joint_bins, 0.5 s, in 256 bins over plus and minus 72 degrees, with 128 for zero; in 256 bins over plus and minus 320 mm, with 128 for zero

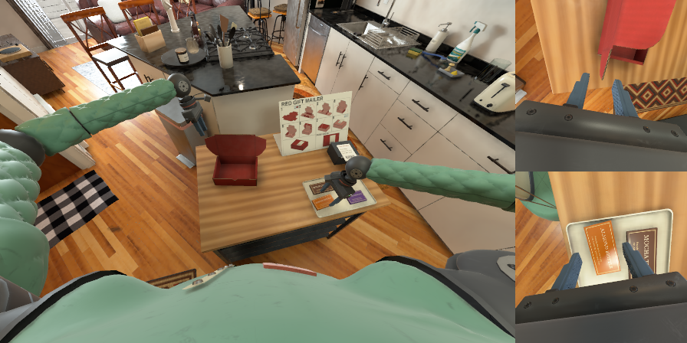R joints 47 75 -82 127 73 -60 -56, 478 -340 69, -7 25 -97, 96 28 0, 67. L joints 70 47 -79 95 94 -85 -47, 781 228 218, -20 -24 -95, -98 7 19, 38. Torso joints 830. Base. Head -3 54. Camera 135 -5 778, 58 -3 -82, -5 -100 0

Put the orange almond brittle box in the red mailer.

124 125 126 122 124 132 127 154 128 128 128 128 128 128 128 88 128 128 128 128 128 128
